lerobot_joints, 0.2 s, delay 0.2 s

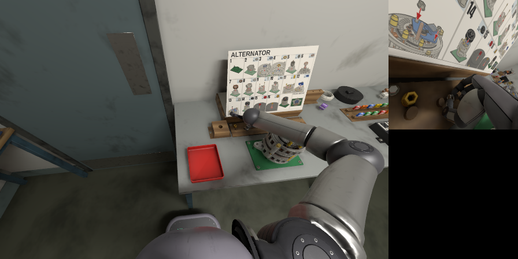R joints 85 63 72 94 -134 -70 100, 534 -342 11, 0 0 -100, 61 -79 0, 4, tips 15 27 90, 15 49 92, 6 37 56, -8 35 50. Torso joints 808. Base. Head -6 54. Camera 124 -10 611, 58 -6 -81, -10 -100 0
{"j1.pos": 85.0, "j2.pos": 62.6, "j3.pos": 72.3, "j4.pos": 94.5, "j5.pos": -134.2, "j6.pos": -70.2, "j7.pos": 100.1, "grip.pos": 5, "thumb_x.pos": 14.6, "thumb_y.pos": 26.6, "thumb_z.pos": 90.0, "index_x.pos": 15.4, "index_y.pos": 49.3, "index_z.pos": 91.7, "middle_x.pos": 5.6, "middle_y.pos": 37.2, "middle_z.pos": 55.7, "ring_x.pos": -8.3, "ring_y.pos": 34.7, "ring_z.pos": 49.8, "t1.pos": 807.8, "forward.pos": 0.0, "left.pos": 0.0, "turn_left.pos": 0.0, "pan.pos": -5.6, "tilt.pos": 54.4}

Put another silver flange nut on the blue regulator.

{"j1.pos": 96.4, "j2.pos": 74.3, "j3.pos": 74.5, "j4.pos": 105.1, "j5.pos": -128.1, "j6.pos": -72.1, "j7.pos": 81.7, "grip.pos": 0, "thumb_x.pos": 15.2, "thumb_y.pos": 29.7, "thumb_z.pos": 89.6, "index_x.pos": 15.3, "index_y.pos": 47.3, "index_z.pos": 90.7, "middle_x.pos": 5.6, "middle_y.pos": 37.1, "middle_z.pos": 56.4, "ring_x.pos": -8.3, "ring_y.pos": 34.7, "ring_z.pos": 49.7, "t1.pos": 807.8, "forward.pos": 0.0, "left.pos": 0.0, "turn_left.pos": 0.0, "pan.pos": -5.5, "tilt.pos": 54.3}
